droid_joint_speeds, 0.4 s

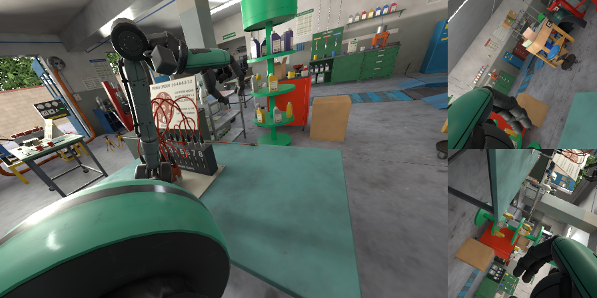R joints 127 106 -99 130 -48 40 62, 484 -274 1057, 93 16 -33, -18 98 -5, 24, tips 15 27 124, 23 66 126, 6 67 125, -10 40 66, -21 39 60. L joints 26 68 59 131 79 -106 3, 355 422 1173, 44 24 -87, -90 20 -40, 24, tips 15 -27 124, 23 -66 125, 7 -67 125, -10 -41 66, -22 -39 60. Torso joints 169. Base. Head 60 22. Camera 147 80 1238, 37 80 -47, 85 -50 -19

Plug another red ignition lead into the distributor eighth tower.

[0.00, -0.01, 0.00, 0.00, -0.01, -0.01, 0.01, 0.75, 0.000, 0.000, 0.000, 0.000, 0.000, 0.000, 0.000, 0.000, 0.000, 0.000, 0.000, 0.000, 0.000, 0.000, 0.000, 0.05, -0.23, 0.01, -0.06, -0.34, 0.47, -0.33, 0.75, 0.000, 0.000, 0.000, 0.000, 0.000, 0.000, 0.000, 0.000, 0.000, 0.000, 0.000, 0.000, 0.000, 0.000, 0.000, 0.000, 0.000, 0.000, 0.000, 0.00, 0.00]
